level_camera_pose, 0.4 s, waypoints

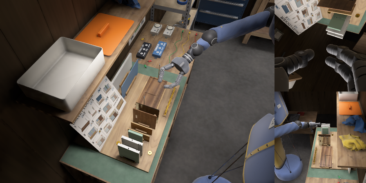R 146 922 771, -70 47 -54, 71 39 -58, 25, tips 0 -25 176, 15 23 178, -15 23 178. Base. Camera 1332, -1 79 61, 100 1 0
R537730443430547446571539442025t500500500i500500500m500500500 B500500500

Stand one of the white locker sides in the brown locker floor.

R525734404448560439573494432026i500501500m500501500
